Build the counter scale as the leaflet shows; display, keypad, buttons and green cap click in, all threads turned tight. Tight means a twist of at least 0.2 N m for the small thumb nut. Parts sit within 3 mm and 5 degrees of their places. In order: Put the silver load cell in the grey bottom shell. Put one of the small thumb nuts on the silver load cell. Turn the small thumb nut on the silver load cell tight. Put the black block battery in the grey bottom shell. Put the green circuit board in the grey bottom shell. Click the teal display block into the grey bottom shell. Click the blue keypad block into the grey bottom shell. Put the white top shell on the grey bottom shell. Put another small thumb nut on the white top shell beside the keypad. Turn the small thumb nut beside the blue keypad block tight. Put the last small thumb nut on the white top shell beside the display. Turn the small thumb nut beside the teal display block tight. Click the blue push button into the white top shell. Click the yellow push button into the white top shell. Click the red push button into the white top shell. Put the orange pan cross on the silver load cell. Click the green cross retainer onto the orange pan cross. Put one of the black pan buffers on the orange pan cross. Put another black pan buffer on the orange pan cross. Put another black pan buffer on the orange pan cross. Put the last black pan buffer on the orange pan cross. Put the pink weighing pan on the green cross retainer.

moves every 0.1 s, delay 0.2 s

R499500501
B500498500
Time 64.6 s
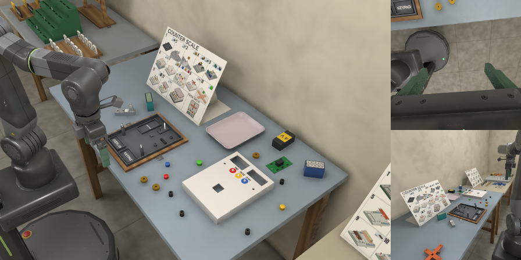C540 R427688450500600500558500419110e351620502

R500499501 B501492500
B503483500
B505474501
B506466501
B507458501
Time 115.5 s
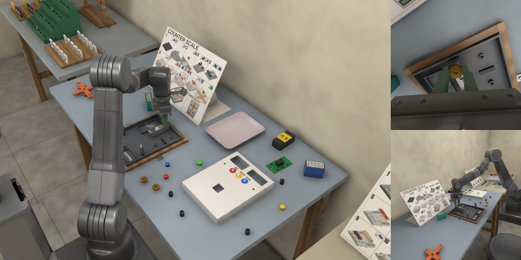C540 R466749555500600500515500401024e439639482

R500499499500560500500
R500499499500560500500
R500499499500557500500
R500499499500536500500
R500499499500514500500
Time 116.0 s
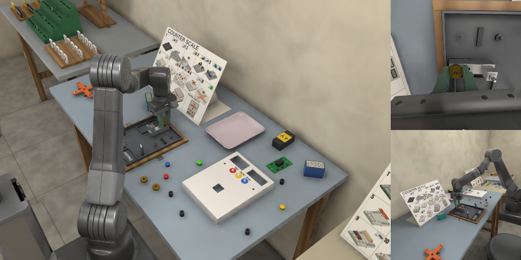C540 R466749555500600500419500442024e439639483

hold
hold
R500499499500515500500
R500499499500526500500
R500499499500521500500
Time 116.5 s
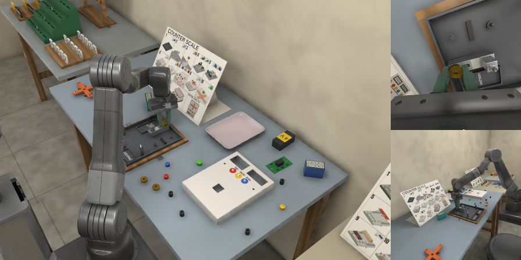C540 R466749555500600500408500461024e439639483

hold
hold
hold
R500499499500502500511
hold
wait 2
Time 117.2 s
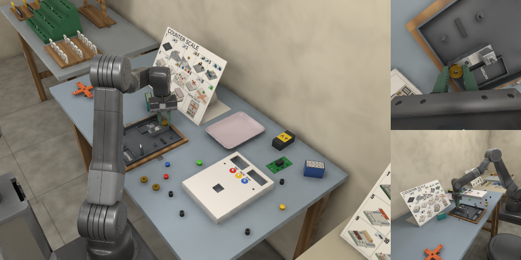C540 R466749555500600500402500483024e439639483

hold
hold
R500493498500499500500
R502481498500497500500
R516475496499489500500
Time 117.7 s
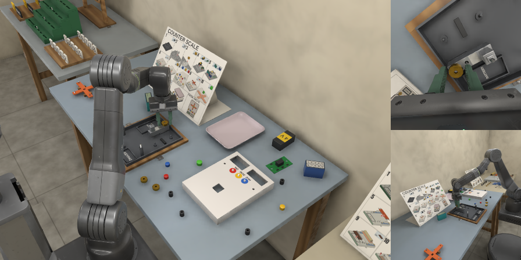C540 R466749555500600500401500484035e439639483

R539478491498477499500
R557486487497469499525
R564493485497466499500
R565498486497465498500
R564499486498465497500
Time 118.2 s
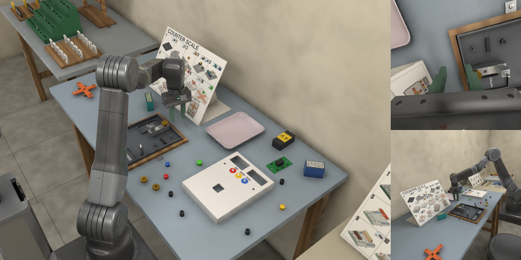C540 R484739552501600497413500450037e445638480

R564499486498466497500
R564499486498466497500
R564500487499466496500
R564499487499466496500
R565499487499465496500
